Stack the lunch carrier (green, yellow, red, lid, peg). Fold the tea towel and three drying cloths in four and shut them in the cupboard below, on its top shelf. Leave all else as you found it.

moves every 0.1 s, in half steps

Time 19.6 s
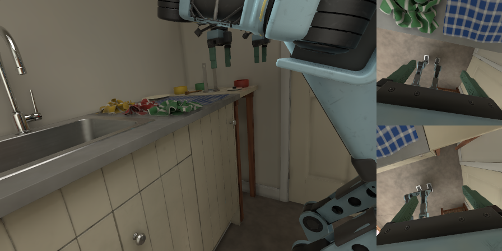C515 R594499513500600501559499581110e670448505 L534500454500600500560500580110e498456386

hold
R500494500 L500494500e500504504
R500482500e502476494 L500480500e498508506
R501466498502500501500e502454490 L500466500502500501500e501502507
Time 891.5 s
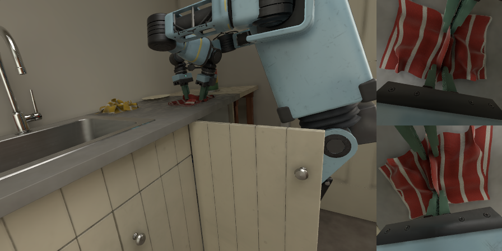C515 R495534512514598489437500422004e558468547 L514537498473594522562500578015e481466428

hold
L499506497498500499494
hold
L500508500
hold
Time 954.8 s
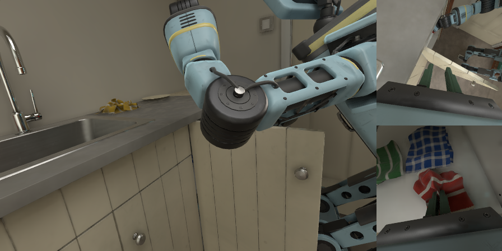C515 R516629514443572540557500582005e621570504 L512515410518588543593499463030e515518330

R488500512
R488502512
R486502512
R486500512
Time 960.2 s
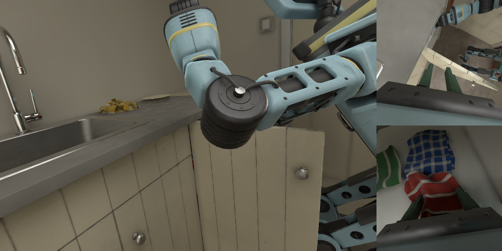C515 R511630518442571539557501582079e616568502 L512515409518588543593500463030e515518330

R504510500502500496507
hold
R503512499
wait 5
R500504500501500498500
R502504501502500496500
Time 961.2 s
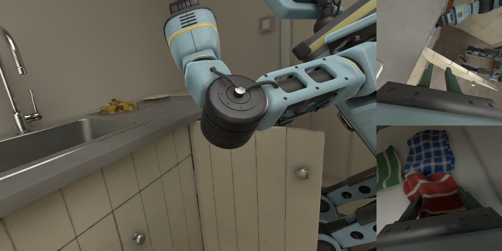C515 R511630518442571539557502582086e616568502 L512515409518588543593500463030e515518330

R503498499
R503490499
R503482499502500496500
R502474501
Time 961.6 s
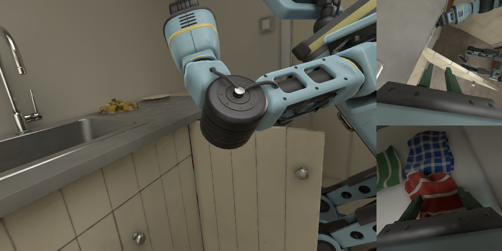C515 R511628518443572540557500582086e617568503 L512515410518588543593499463030e515518330

R501472498501500498500
R501472498
R501470494499500497500
R502468490499498497500
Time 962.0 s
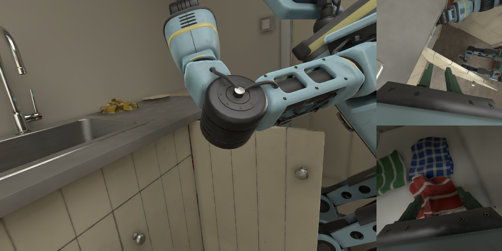C515 R512621517444573540557499582086e618567505 L512515410518588543593499463030e515518330

R501466487499498497500
R501466487
R501468487499500497500
R500474489497498497500
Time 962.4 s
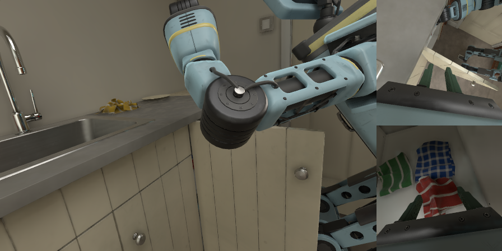C515 R512614514445574539556498583086e618566507 L512515410518588543593499463030e515518330

R499482493e496492509
R500492496e497494507
R501498498
hold
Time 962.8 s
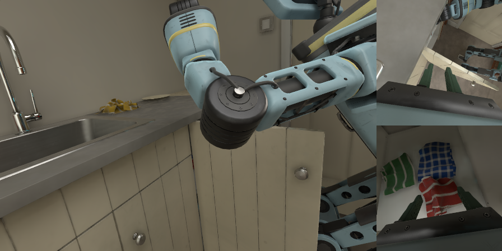C515 R512612513446575537555499583086e618565508 L512515410518588543593499463030e515518330

hold
R498502499
R494504499500500500492
R485510500502498501500
R477516503502496501485
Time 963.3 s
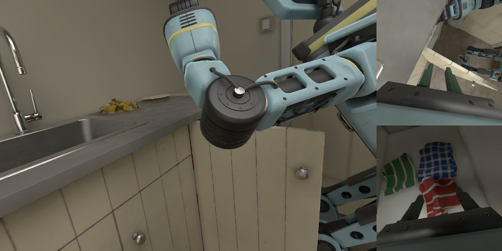C515 R511613513445575537555498584078e616565507 L512515410518588543593499463030e515518330

R474520504499496502500
R471522503499496502492
R472524503502496501500
R475522502502496501500
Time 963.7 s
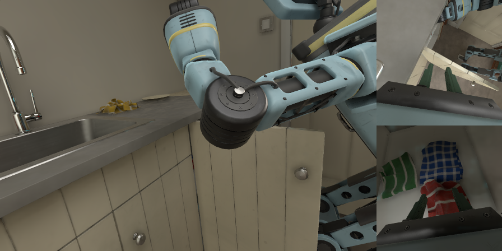C515 R504617514444574536552499585062e611563503 L512515410518588543593499463030e515518330

R483522504
R490524502499498502500
R496524500
R497524501
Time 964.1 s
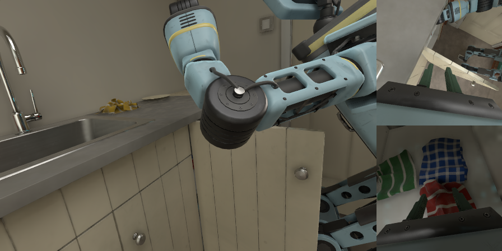C515 R502623515442574535551499586062e608563500 L512515410518588543593499463030e515518330

R497524503
R497524503
R497522501
R497518501
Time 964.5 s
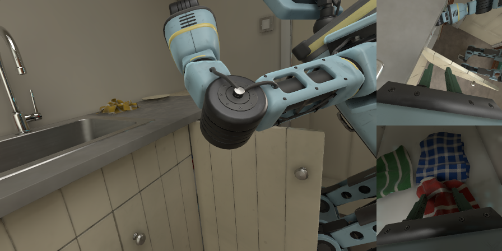C515 R501627515442574535551499586062e606563497 L512515410518588543593499463030e515518330

R497512501
R499506502
hold
R500502500
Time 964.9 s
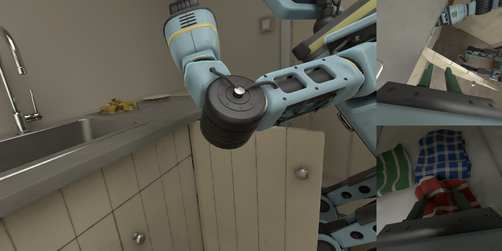C515 R501629515442574535551499586062e605563495 L512515410518588543593499463030e515518330

hold
hold
hold
R500502500
R500506500
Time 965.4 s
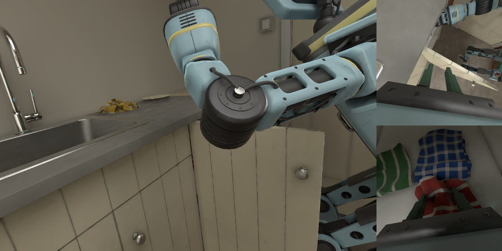C515 R501630515442574535551499586062e605562495 L512515410518588543593499463030e515518330

R500510500
R500512500
R503514499
hold
hold
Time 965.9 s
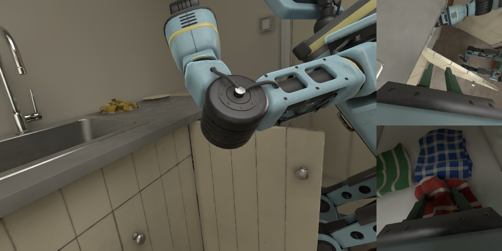C515 R500631515441573535551500586062e604562494 L512515409518588543593500463030e515518330

hold
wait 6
R504514502499500497500
hold
R504514500499500497507
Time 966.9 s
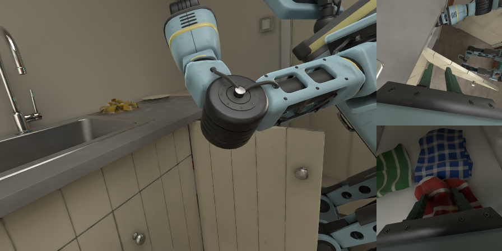C515 R500631515441573534551501586062e604563494 L512515409518588543593500463030e515518330

R506512502
R507512505502500496507
R507514505
R507514505502500496507
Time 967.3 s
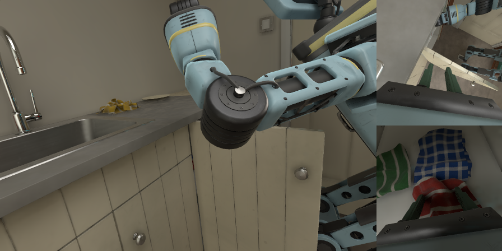C515 R501631516441573534551501586075e605563495 L512515409518588543593500463030e515518330

R508514506
R508514506500502496506
R509514508
R510514507502500496507
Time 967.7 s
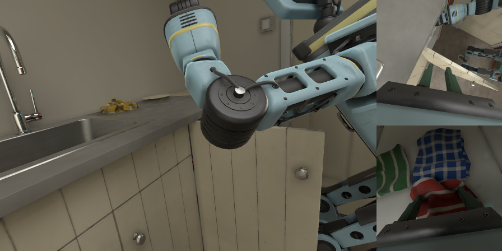C515 R501631517441573533551502586088e605563496 L512515409518588543593500463030e515518330

R509514508
R508514508502500496507
R509514508
R510514507502500494506
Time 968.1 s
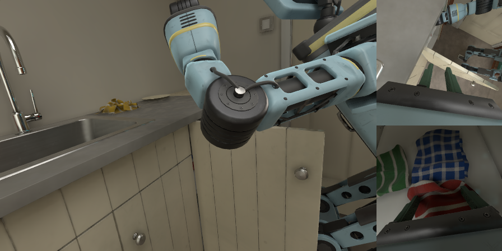C515 R502631518440573533551502586102e606563497 L512515409518588543593500463030e515518330

R511514509
R509516508
hold
hold
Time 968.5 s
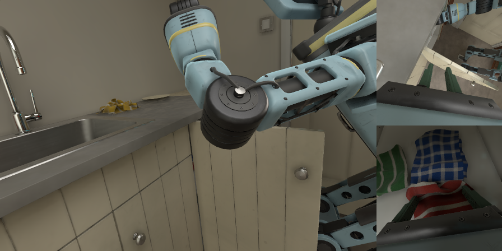C515 R502631518440573533550502586108e607563497 L512515409518588543593500463030e515518330

hold
R505506504501502498500
R508508506502502496500
R510504507502502494500
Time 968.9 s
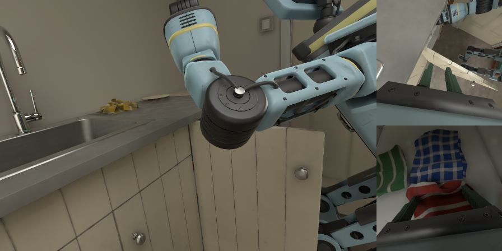C515 R503631519441573534551502586108e607564497 L512515410518588543593499463030e515518330

R510494507504502495500
R507486505
R504480502503500497500
R503476499
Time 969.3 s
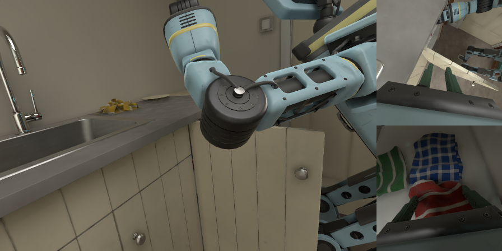C515 R504628519442574535552499586108e609564499 L512515410518588543593499463030e515518330

R505474498501502498494
R510474496
R515474491499502497491
R518474488
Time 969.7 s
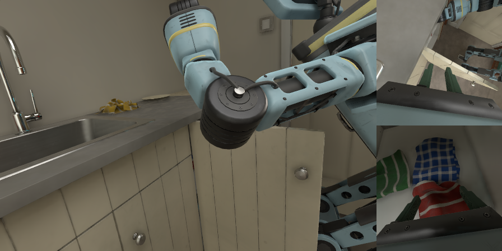C515 R506621518444575536553498585096e612565503 L512515410518588543593499463030e515518330

R519472486500500500494
R522474485500502500500
R524478484499502497495
R530486480
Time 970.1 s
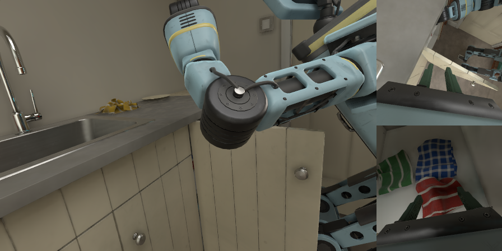C515 R512616515445575536553498585085e617567505 L512515410518588543593499463030e515518330

R532490477499502497495e525508513
R535496474e526510511
R538500473498500499495e528512505
R539502471498500499500e530514502
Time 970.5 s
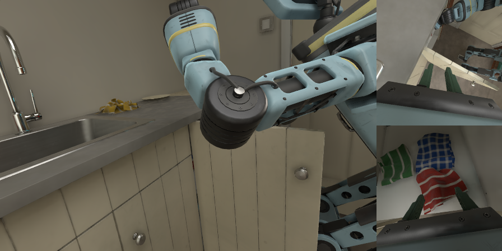C515 R520615509446576536554498584075e623569508 L512515410518588543593499463030e515518330

R539500471499502497495e525514502
R536500472
R529500478499500497500
R520500484
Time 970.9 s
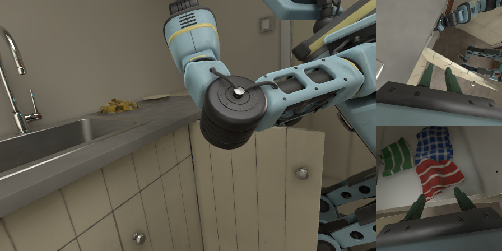C515 R527615503447577536554498584070e629572508 L512515410518588543593499463030e515518330

R512500492
hold
R500500500
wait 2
R499502497499502502500
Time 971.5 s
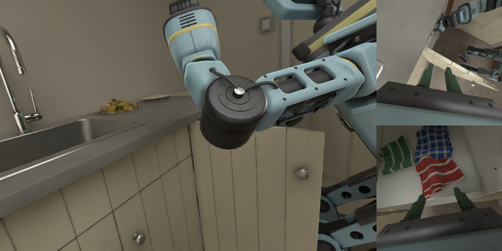C515 R528615503448577536554498584070e630572508 L512515410518588543593499463030e515518330

R500502496500504504491
R499506491502506510500
R497510486503508512490
R496514483504508517500
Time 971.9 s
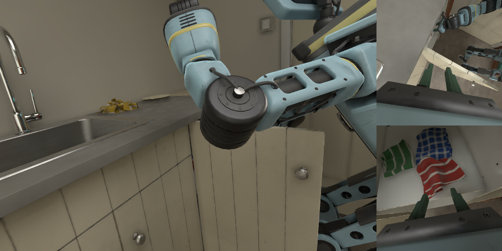C515 R528616501445573539558500581054e631575505 L512515410518588543593499463030e515518330

R494512482505510519492
R497514481505512519500
R494514482505512519496
R492518488505510519500
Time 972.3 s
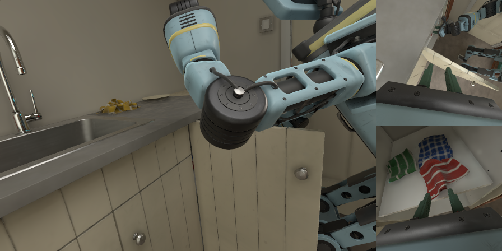C515 R526619497438563547564507576042e633579499 L512515410518588543593499463030e515518330

R492520494505510519497
R490520498504512521500e498508475
R490522498502512520496
R489520500503510519500
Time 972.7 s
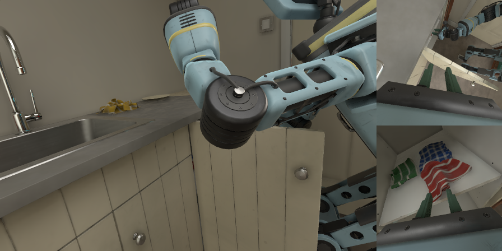C515 R524624496434552554569515571035e632581493 L512515410518588543593499463030e515518330

R492518499502508516500
R496512500502506512500
R498506499
R500502500501502503500
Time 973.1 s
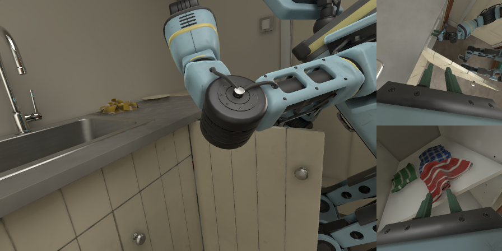C515 R523627496432546557571520568035e631582489 L512515410518588543593499463030e515518330

hold
R500500500500500500500
hold
hold
hold
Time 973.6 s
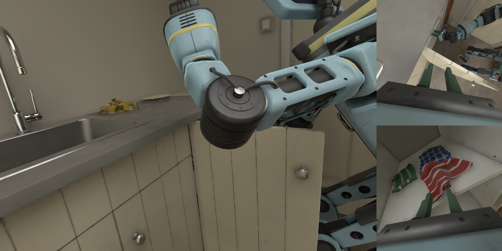C515 R523627496432545558571520568035e631582489 L512515410518588543593499463030e515518330

R499500502499500502500
R499500502497502503500
R498500504492506508500
R494498504487510514500
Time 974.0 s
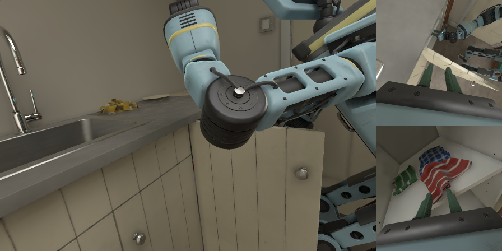C515 R523627497432544558572526564035e631582488 L512515410518588543593499463030e515518330

R493496506484512517500
R493496506481512518500
R493496506483512519500
R493496506483512519500
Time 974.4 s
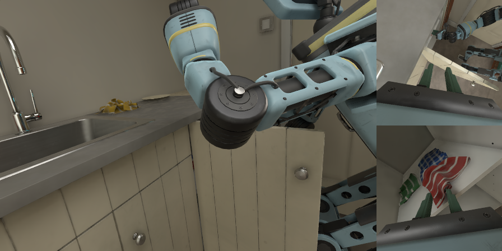C515 R521626498431542559572544553035e631583486 L512515410518588543593499463030e515518330

R495496507484512517500
R495498507487510514500e494500498
R496498505492508509500
R497498503495504507500
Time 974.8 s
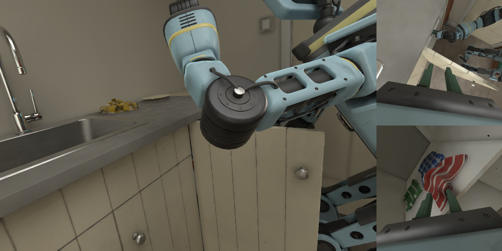C515 R520625500431541560571555544035e630583485 L512515410518588543593499463030e515518330

hold
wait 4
R497500501
R496500505
R496502505
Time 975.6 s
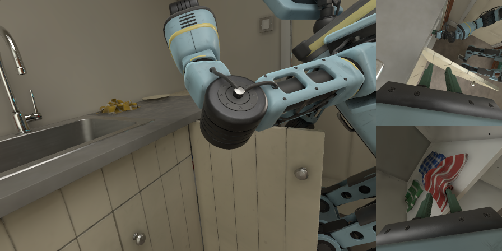C515 R520625500431540560570556544035e630583485 L512515410518588543593499463030e515518330

R496504505
R494502504
R494500504
R496500505
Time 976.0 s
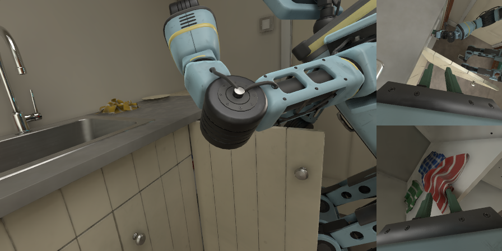C515 R518626501431541560570556544035e629582485 L512515410518588543593499463030e515518330

R496500505
R494500504
R494498504
R496498505
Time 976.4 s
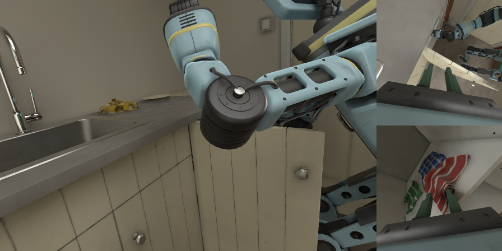C515 R517626502431541560570556544035e628582485 L512515410518588543593499463030e515518330

R496500505
R494502504501500498500
R491502505503498497500
R493502506504498495500
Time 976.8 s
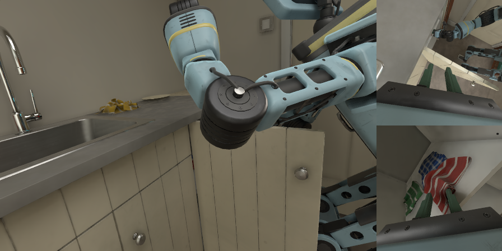C515 R516626503431541560571555545035e626581485 L512515410518588543593499463030e515518330

R493500506503498497500
R491500505503498497500
R493502506503498497500
R495502502503498497500
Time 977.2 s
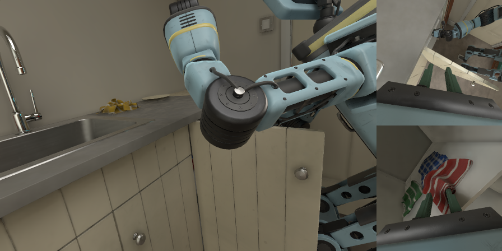C515 R514626504431541560572552547035e625580485 L512515410518588543593499463030e515518330

R497500501
hold
hold
hold
R500502500501498498500
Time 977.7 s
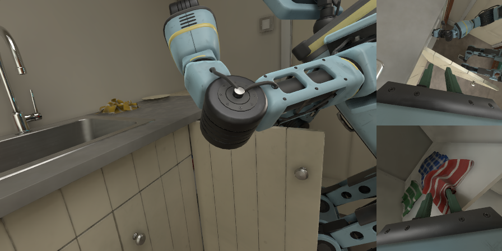C515 R514626504431541560572551548035e624580485 L512515410518588543593499463030e515518330

R500502500504498495500
R501502498509496489500
R502504496512494481500
R501504498517492477500
